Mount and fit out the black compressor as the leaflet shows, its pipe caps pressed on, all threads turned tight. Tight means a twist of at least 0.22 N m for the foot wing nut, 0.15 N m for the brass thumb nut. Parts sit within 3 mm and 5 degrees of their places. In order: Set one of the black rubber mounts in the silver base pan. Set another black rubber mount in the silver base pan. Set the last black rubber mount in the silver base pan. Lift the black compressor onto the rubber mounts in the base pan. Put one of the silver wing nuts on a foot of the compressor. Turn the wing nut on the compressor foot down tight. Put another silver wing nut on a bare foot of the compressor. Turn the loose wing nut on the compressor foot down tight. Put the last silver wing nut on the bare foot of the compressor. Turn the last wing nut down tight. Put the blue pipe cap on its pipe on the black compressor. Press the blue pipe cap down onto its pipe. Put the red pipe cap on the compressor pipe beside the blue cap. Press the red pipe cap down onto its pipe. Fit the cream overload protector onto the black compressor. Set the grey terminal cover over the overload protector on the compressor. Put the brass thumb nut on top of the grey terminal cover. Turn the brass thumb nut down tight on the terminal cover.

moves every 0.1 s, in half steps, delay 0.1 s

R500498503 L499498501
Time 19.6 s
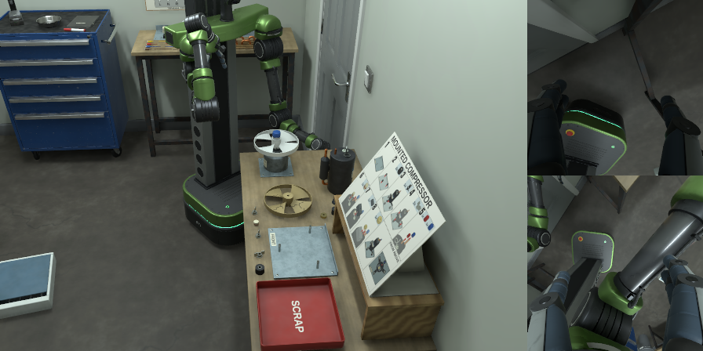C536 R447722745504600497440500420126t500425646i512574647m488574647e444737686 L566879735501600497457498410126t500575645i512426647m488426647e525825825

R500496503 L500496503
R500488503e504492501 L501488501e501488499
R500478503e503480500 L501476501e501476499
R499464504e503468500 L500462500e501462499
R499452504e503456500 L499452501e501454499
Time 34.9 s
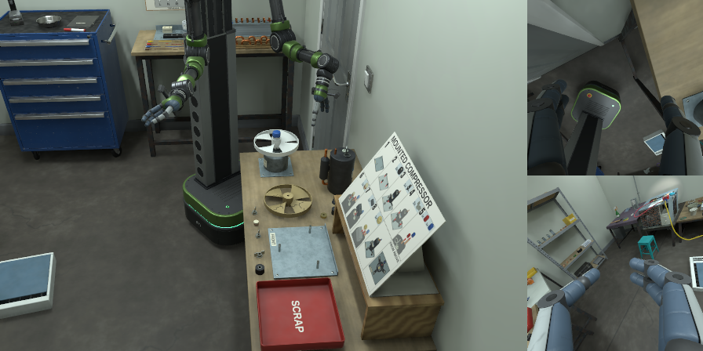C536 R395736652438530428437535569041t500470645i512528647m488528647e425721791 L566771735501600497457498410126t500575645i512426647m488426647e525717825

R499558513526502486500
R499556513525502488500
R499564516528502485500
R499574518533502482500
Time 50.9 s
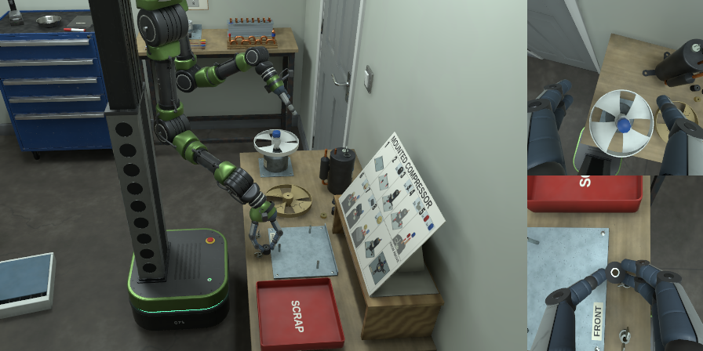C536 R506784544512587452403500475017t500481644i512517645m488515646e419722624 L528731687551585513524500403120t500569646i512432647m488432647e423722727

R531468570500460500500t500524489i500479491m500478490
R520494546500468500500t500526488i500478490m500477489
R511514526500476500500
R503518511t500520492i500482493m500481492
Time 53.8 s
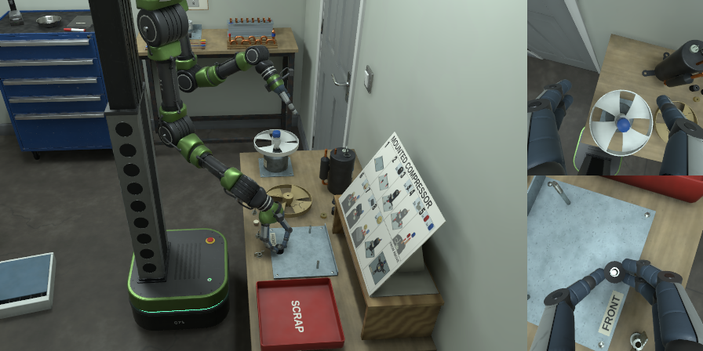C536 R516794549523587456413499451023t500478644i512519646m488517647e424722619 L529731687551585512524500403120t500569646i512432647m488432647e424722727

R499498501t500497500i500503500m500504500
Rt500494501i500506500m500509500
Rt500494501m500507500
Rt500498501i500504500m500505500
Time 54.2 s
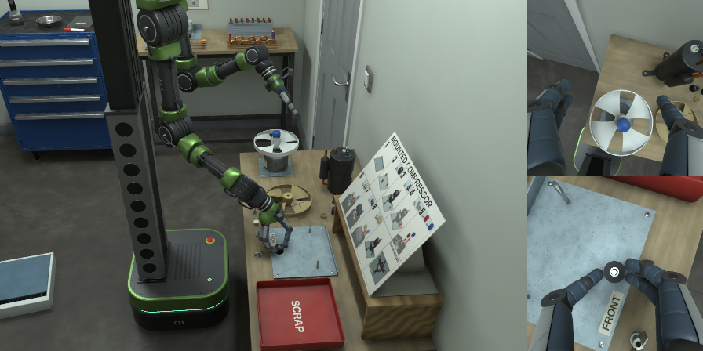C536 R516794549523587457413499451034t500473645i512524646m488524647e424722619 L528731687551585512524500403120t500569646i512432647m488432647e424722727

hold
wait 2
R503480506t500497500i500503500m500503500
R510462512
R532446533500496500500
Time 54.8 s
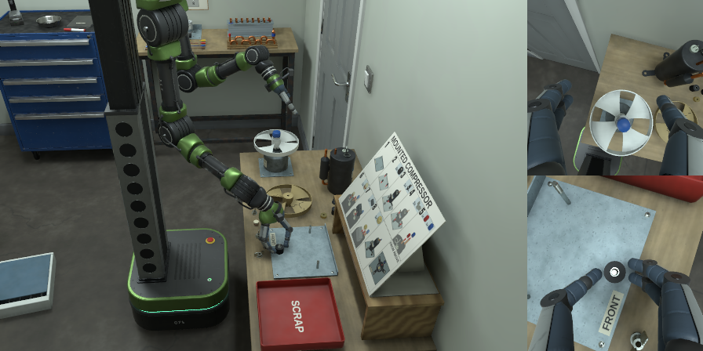C536 R516793549523587457413499452038t500471645i512527646m488528647e424722620 L528731687551585512524500403120t500569646i512432647m488432647e424722727

R556444554500494500500
R577454576500492500500
R588466587499492499500
R593478594499490499500
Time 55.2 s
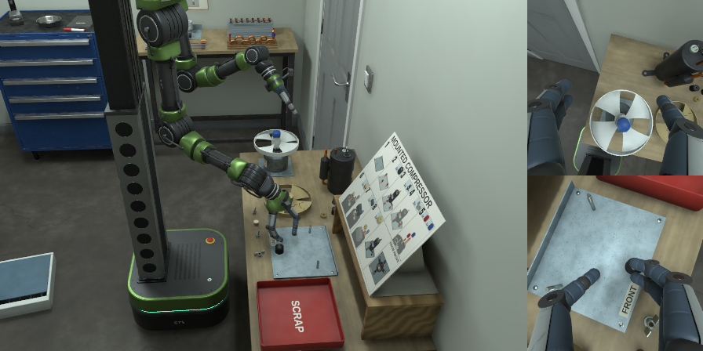C536 R524785556524587457414499449042t500470645i512529646m488529647e425722619 L528731687551585513524500403120t500569646i512432647m488432647e424722727

R593482597500490497500
R592486598501490499500
R593484597501490499500
R594486595501490499500
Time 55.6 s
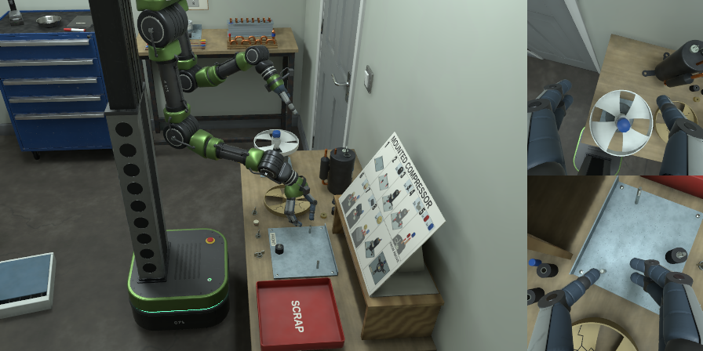C536 R542782574527587458417499444042t500470645i512529646m488529647e433721617 L529731687551585513524500403120t500569646i512432647m488432647e424722727

R594490593501490499500
R594502581501490499500
R589516566501488499500
R569526540
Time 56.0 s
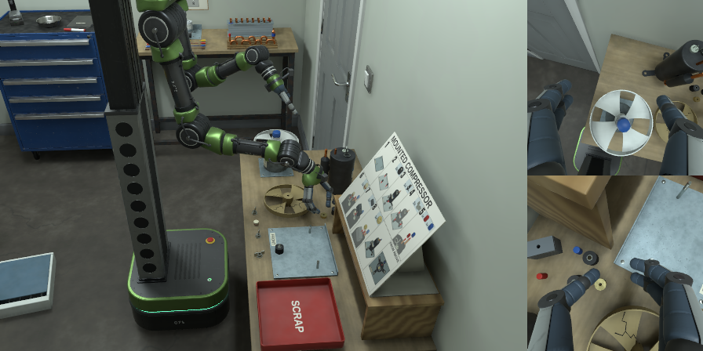C536 R559781589529587460420499440042t500470645i512529646m488529647e446719616 L528731687551585513524500403120t500569646i512432647m488432647e424722727

R545532517501492499500
R521524501
hold
hold
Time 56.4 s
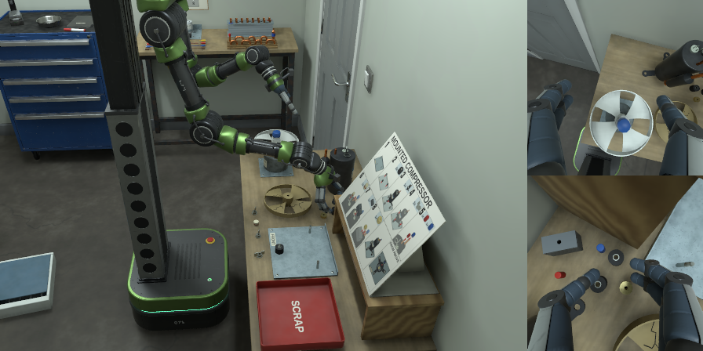C536 R567786592531587461423499436042t500470645i512529646m488529647e453717615 L529731687551585512524500403120t500569646i512432647m488432647e424722727

hold
hold
hold
R503510494
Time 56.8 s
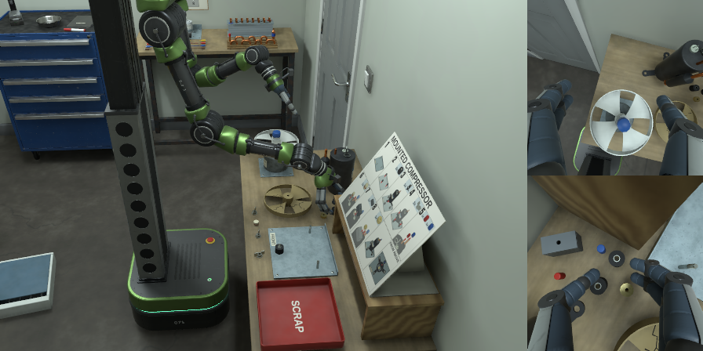C536 R567786592532587462423500436042t500470645i512529646m488529647e453717615 L528731687551585512524500403120t500569646i512432647m488432647e424722727

R507522487
R511534480
R512538478
R513538480
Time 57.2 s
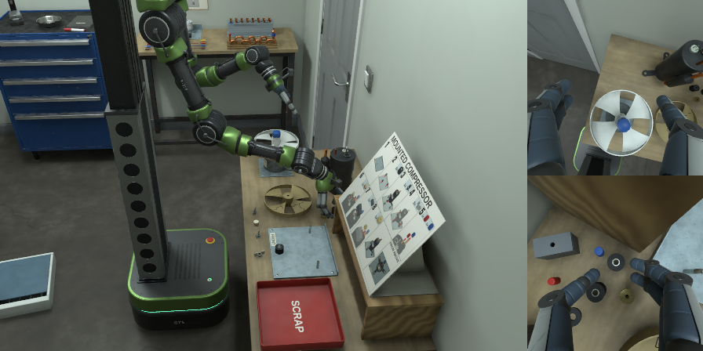C536 R569791589532587462423500436042t500470645i512529646m488529647e456716614 L528731687551585512524500403120t500569646i512432647m488432647e424722727

R511532485
R507520490
hold
hold
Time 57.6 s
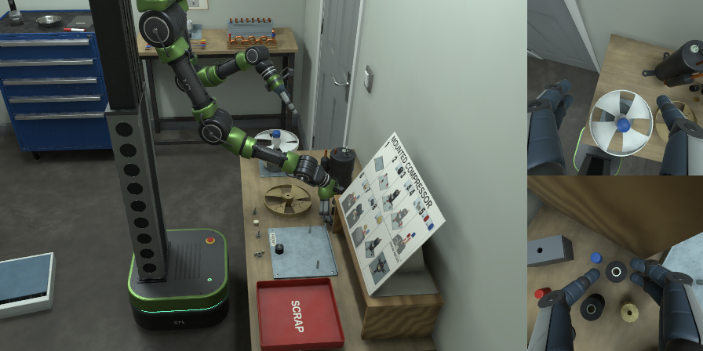C536 R570796587531587462423500436041t500470645i512529646m488528646e461714613 L529731687551585512524500403120t500569646i512432647m488432647e424722727

R497500500500500497500t500504500i500496500m500497500
Rt500505500m500496500
Rt500505500i500496500m500496500
R499500501500500500500t500505500i500496500m500496500
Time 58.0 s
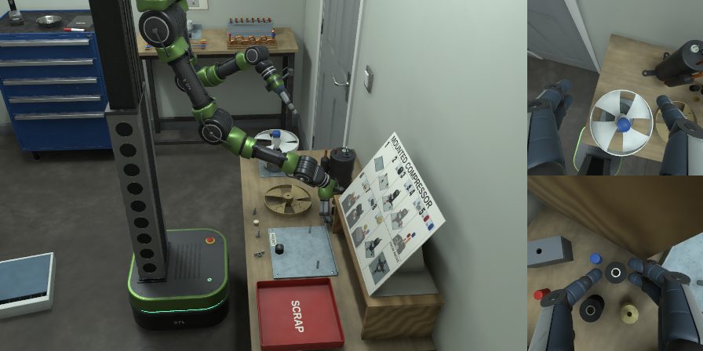C536 R570796586532586461423500436033t500474645i512525646m488525646e460714613 L528731687551585512524500403120t500569646i512432647m488432647e424722727

Rt500505500i500496500m500496500
Rt500505500i500496500m500496500
Rt500505500i500496500m500496500
Rt500505500i500496500m500496500
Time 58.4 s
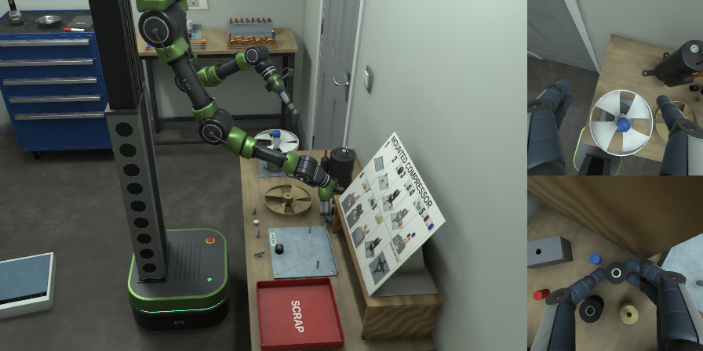C536 R570796586532587461423500437024t500480645i512521646m488522646e461714613 L528731687551585512524500403120t500569646i512432647m488432647e424722727

Rt500499500i500499500m500496500
Rt500505498i500497499m500496499
Rt500517493i500488496m500488496
Rt500528486i500479492m500480492
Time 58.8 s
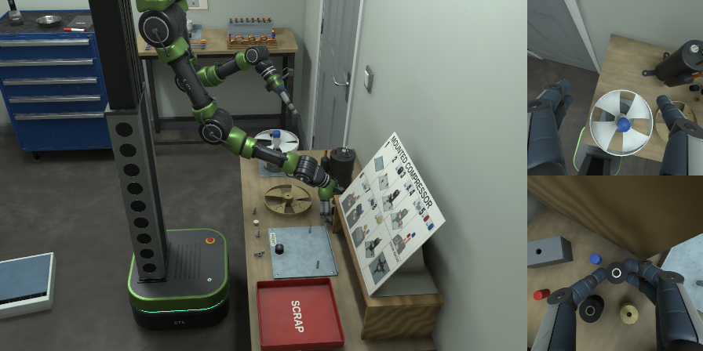C536 R570796586532587461423500436021t500482645i512520646m488521646e461714613 L528731687551585512524500403120t500569646i512432647m488432647e424722727

Rt500529484i500476490m500476490
Rt500527486
Rt500525487i500476490m500476490
Rt500524488
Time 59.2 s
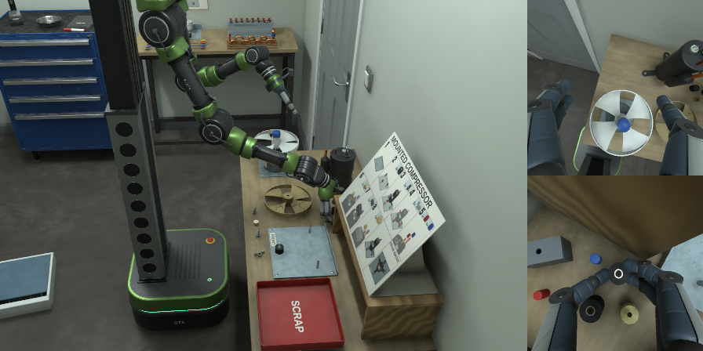C536 R570796586532587461423500436016t500486643i512519646m488521646e461714613 L528731687551585512524500403120t500569646i512432647m488432647e424722727

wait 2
R489484506
R478466507
R455446496t500522490i500478491m500478492
R434434480499498501500t500516493i500482493m500482493
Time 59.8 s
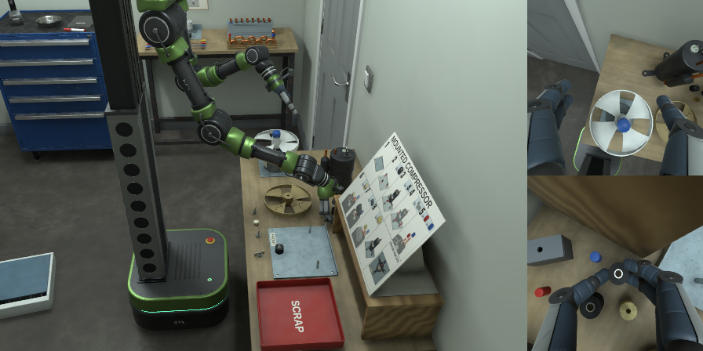C536 R569793587532587461423500436016t500486643i512519646m488520646e455716614 L529731687551585512524500403120t500569646i512432647m488432647e424722727

R418436454t500516494i500483494m500483494
R414446431499498504500t500519492i500481493m500481493
R417460413497498506500t500523489i500479491m500479492
R425468401497498506500t500526487i500477490m500477491
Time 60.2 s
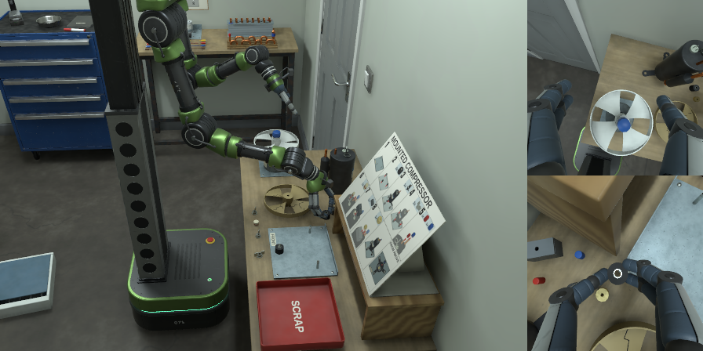C536 R555783579531587461424499435017t500484644i512518646m488520646e442720614 L528731687551585512524500403120t500569646i512432647m488432647e424722727

R436476392497500506500
R445482386497500506500t500525487m500477490
R459488380495502506500t500520491i500481492m500481493
R471492378495504506500t500516493i500484494m500483494
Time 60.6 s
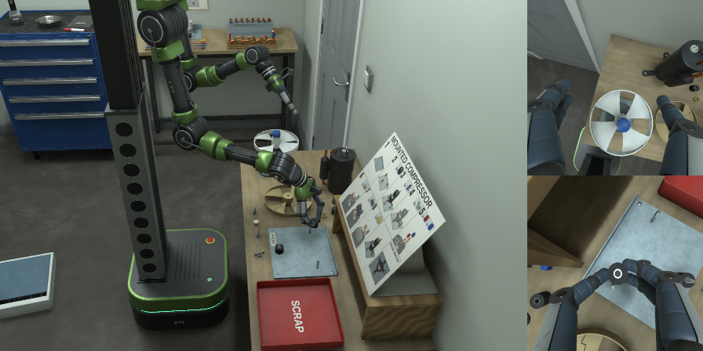C536 R545779561529587461424496435016t500485644i512518646m488520646e439720611 L529731687551585512524500403120t500569646i512432647m488432647e424722727

R487500382496506507500
R499504390496508507500t500517493
R507510416497510506500
R508512445497512506500t500520491i500481492m500481493
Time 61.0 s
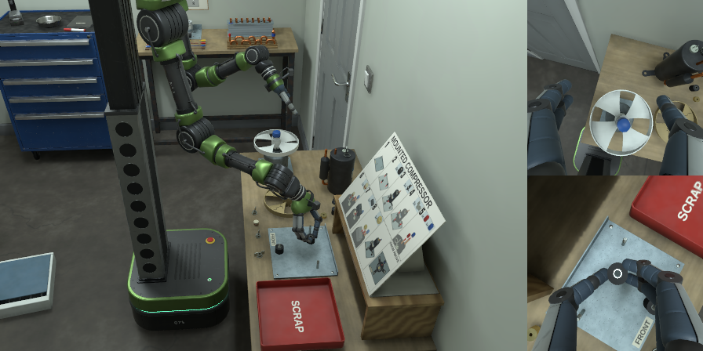C536 R542780541524587458422491438017t500484644i512518646m488520646e447718603 L528731687551585512524500403120t500569646i512432647m488432647e424722727

R506510473t500523489i500479491m500479491
Rt500518492i500483493m500483493
Rt500517493i500484494m500483494
hold
